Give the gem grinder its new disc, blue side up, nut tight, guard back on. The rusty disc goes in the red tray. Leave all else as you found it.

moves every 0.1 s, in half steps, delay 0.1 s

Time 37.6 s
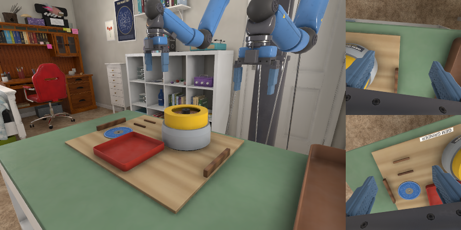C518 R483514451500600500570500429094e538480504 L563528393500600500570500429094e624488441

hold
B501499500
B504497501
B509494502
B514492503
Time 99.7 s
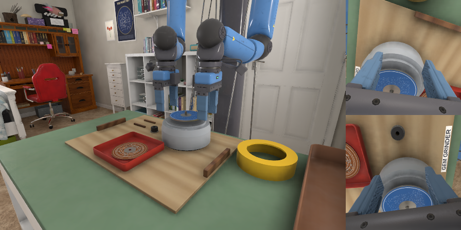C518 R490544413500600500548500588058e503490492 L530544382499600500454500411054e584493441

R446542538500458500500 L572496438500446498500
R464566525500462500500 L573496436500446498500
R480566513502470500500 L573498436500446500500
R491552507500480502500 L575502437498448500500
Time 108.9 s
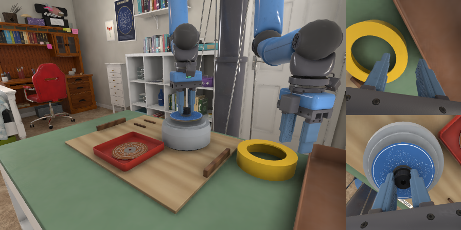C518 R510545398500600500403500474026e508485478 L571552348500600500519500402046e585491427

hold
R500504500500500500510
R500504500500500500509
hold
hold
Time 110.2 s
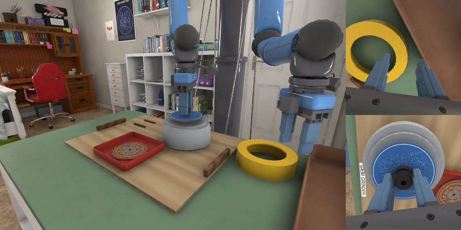C518 R510545398500600501487501401035e508485478 L571552348500600500519500402046e585491427

R500498500500392500500
R500500500498392500500
R502500500500390500500
R500498500500390500500
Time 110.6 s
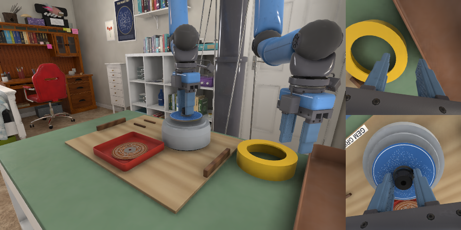C518 R510545398500600500565500424035e508485478 L571552348500600500519500402046e585491427

R500498500500392500500
R500500502500392500500
R500500500500392500500
R500500500500390500500
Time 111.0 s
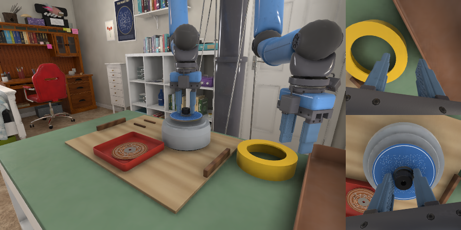C518 R510545398500600500600500497035e508485478 L571552348500600500519500402046e585491427

R500498500500390500500
R500498500500390500500
R500500500500392500500
R500500500500392500500
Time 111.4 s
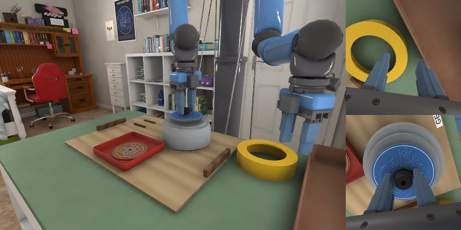C518 R510545398500600500576500565035e508485478 L571552348500600500519500402046e585491427

R500498500500390500500
R500498500500390500500
R500500500500390500500
R500500502500392500500
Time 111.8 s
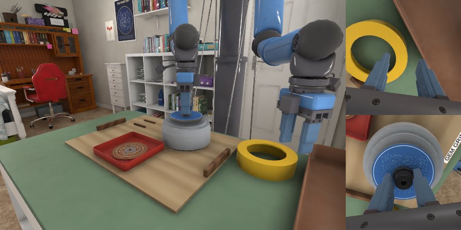C518 R510545398500600500502500600035e508485478 L571552348500600500519500402046e585491427

R500500502500400500500
R500500500500436500500
hold
hold
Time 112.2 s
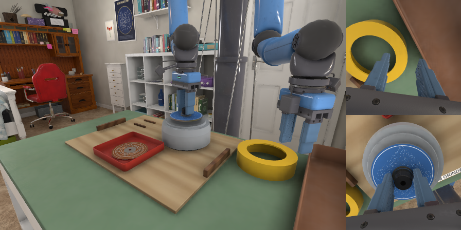C518 R510545398500600500446500584035e508485478 L571552348500600500519500402046e585491427

R502498500500500500465
hold
R500500502
hold
hold
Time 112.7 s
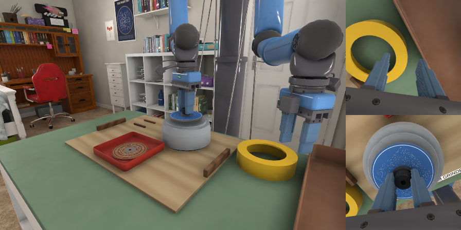C518 R510545398500600500446500584027e508485478 L571552348500600500519500402046e585491427

hold
R500500500500508500500
R500500500500548500500
R500500500500588500500
R500500500500604500500
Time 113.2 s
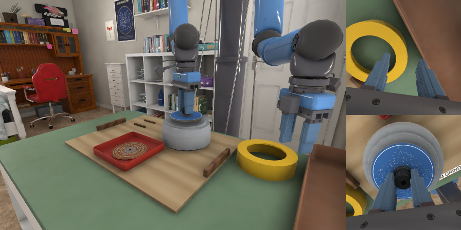C518 R510545398500600500460500592027e508485478 L571552348500600500519500402046e585491427

R500500500500608500500
R500500500500610500500
R500500500500610500500
R500500500500610500500
